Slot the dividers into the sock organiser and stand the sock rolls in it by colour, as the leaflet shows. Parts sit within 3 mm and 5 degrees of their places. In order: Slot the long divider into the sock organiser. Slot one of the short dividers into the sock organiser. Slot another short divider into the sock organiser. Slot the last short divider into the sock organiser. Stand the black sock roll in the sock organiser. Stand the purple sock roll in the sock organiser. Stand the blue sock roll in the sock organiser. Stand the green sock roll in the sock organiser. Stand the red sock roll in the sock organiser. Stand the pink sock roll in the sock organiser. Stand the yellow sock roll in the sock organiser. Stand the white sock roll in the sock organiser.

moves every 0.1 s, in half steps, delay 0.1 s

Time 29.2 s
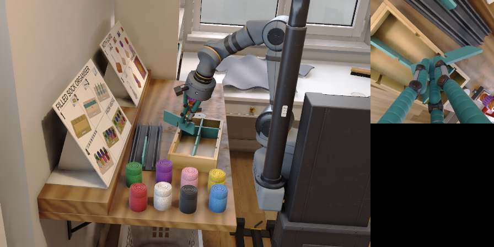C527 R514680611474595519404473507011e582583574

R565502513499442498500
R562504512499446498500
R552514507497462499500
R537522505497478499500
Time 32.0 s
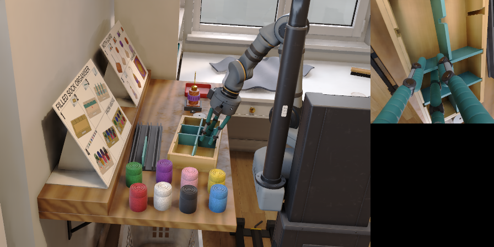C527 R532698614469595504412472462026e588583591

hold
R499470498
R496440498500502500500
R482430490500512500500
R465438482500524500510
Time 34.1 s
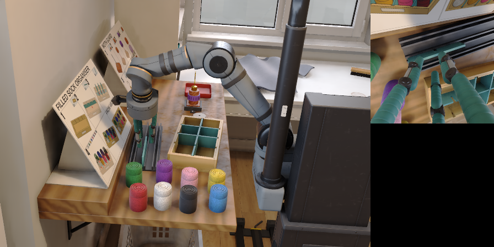C527 R474687583501595531449474582036e530601555

hold
hold
R500522500499500503500
R500542500
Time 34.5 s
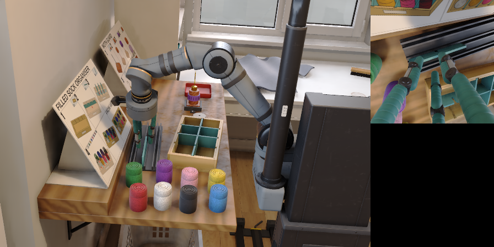C527 R474687583500595531449473582036e530601555

R500546500
R499540498
R499532498
R500524500500500500471
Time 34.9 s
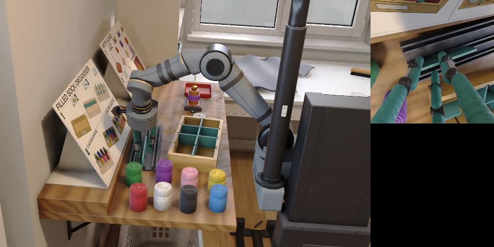C527 R474696583500595531449473582036e529603555

R500514500
R500506500
hold
hold
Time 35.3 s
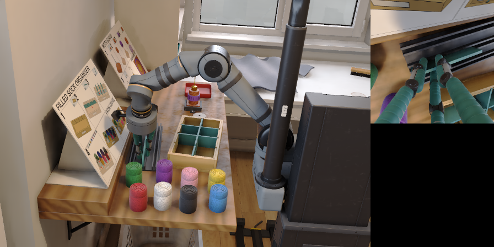C527 R474699583500595531450473582013e527604555

hold
hold
R500468500
R503436501500498500500
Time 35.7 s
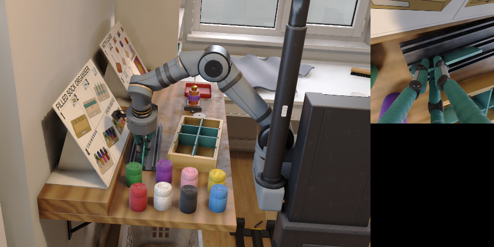C527 R474697583500595531450473582012e528603555

R514420503500494500500
R529424508500486500500
R544448512499468498500
R556474514501452497500
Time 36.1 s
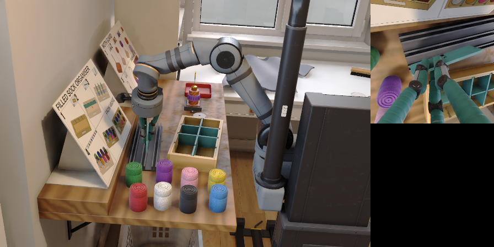C527 R478682584496595530443473577012e535597555

R567490516502444499500
R573496517501444497500
R576500518499444498500
R576502518498444497500
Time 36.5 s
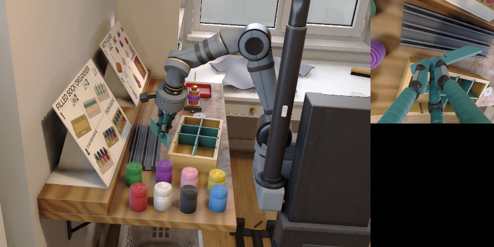C527 R494680588482595526414472542011e560585558

R576502518500444496500
R576500518501442497500
R576500515499442498500
R577500517498444497500
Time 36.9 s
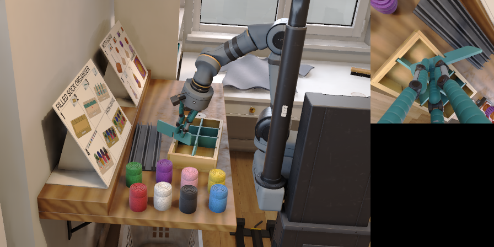C527 R511680592473595517404472501011e581583564

R576502518498444497500
R572506516498446497500
R558514513499460498500
R540522507499478498500
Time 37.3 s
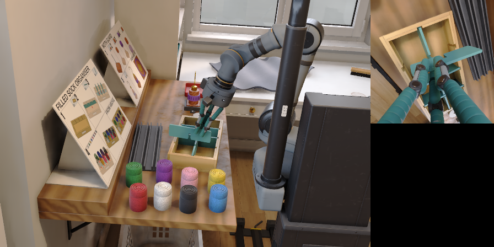C527 R526682596468595506410472466011e597584571

R520518501
R506506501499498498500
hold
R500500500
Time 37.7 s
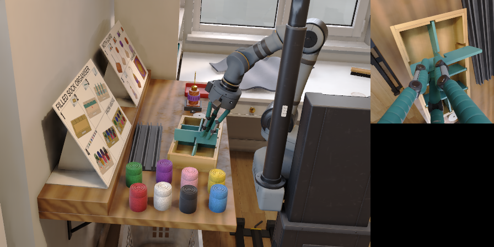C527 R529684596469595504411473462011e598584573

R499502498
R499510498e497498518
R499520498498500501500e497496540
R500530500e494496554
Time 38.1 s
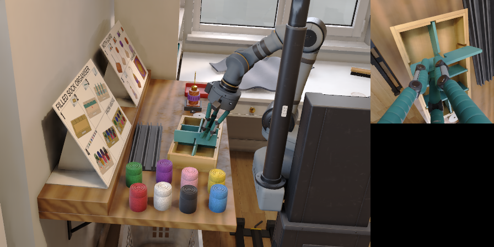C527 R528685596469595505411473462011e598584574

R500534500e488496555
R497538499e478498550
R498542497e470500538
R499536498e471504526
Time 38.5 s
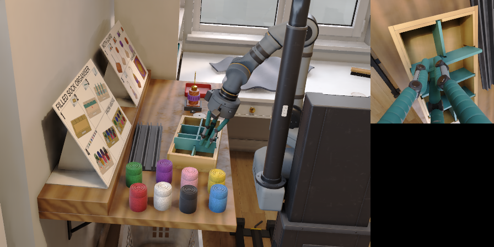C527 R528695596469595504411473463011e593583587

R499524498e479504516
R499512498e490502506
hold
hold
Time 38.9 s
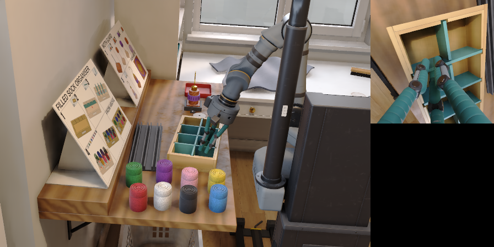C527 R528698596469595504411473463011e591583589

R500500500500498500514
hold
hold
hold
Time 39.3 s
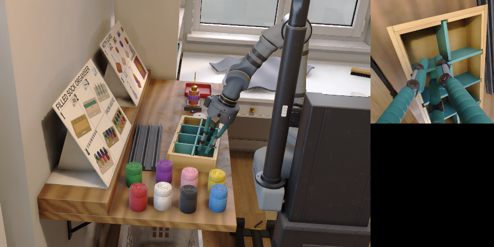C527 R528698596469595504412473462024e591583589

hold
hold
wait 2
R500468500
R499434498e558498508
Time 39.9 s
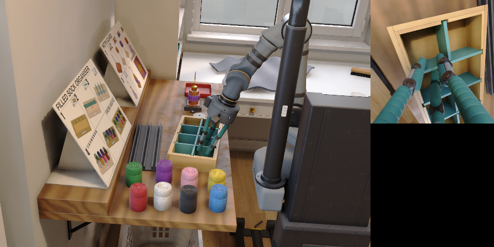C527 R528695596469595504412473462026e593583588

R498416489e564498511
R497416473497502499540e550498504
R485438440494502499540e521500496
R477468413493502500540
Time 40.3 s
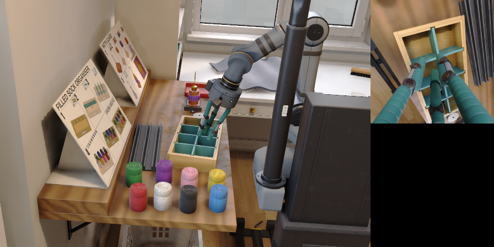C527 R528680591468595503412472463028e603583590

R477490401493502500540
R477498398493504500500
R479500397493504500500
R479500397493502500500
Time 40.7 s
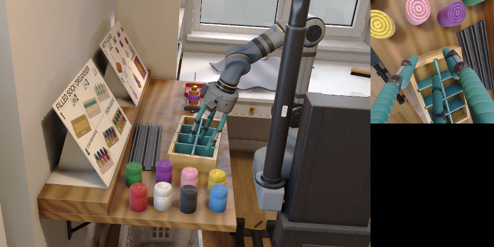C527 R522678567469595499410470467066e596583586

R479500397491502501500
R479500397491502501500
R477500398492500503500
R477500398494502502500
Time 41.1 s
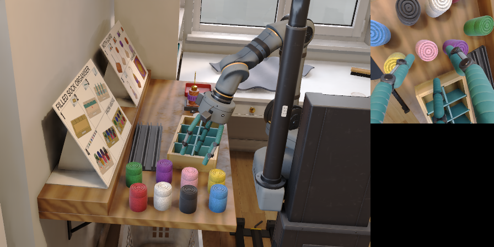C527 R518678545468595495410468470072e586583578

R478500400493502500500
R481500403491502501500
R485510424
R490520447
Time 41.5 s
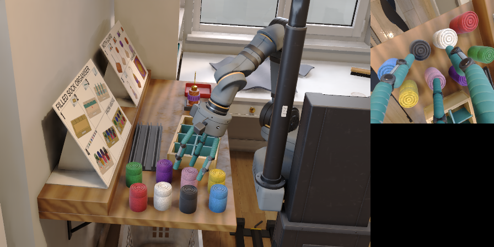C527 R514678526468595492409467473071e578584570

R494516473
hold
hold
R501498502497500499500
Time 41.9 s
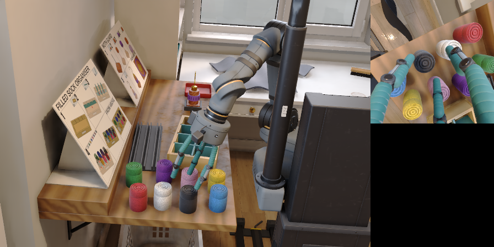C527 R513681521468594491410467473071e575585565

hold
R498500501
R501504502
R507520503
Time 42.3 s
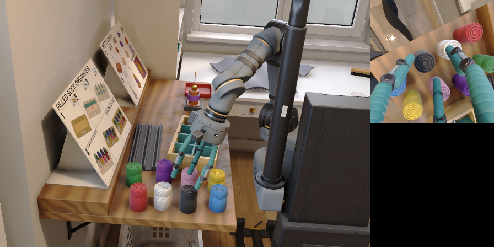C527 R513681521468594490409467473071e575585566

R511538502
R508546502
R504544502
R501534502
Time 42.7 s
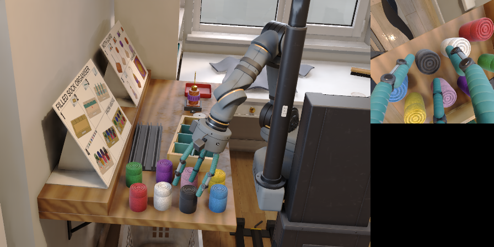C527 R515690522468594491409467473071e572586563

R502524499500498500477
R502514499
hold
hold
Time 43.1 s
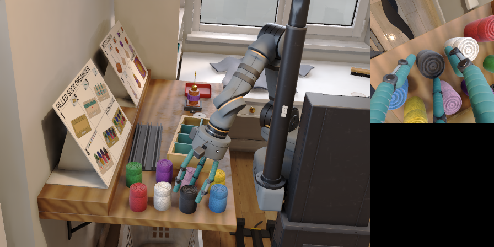C527 R515693522468594491410467472060e571586562

hold
hold
hold
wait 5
R498466501
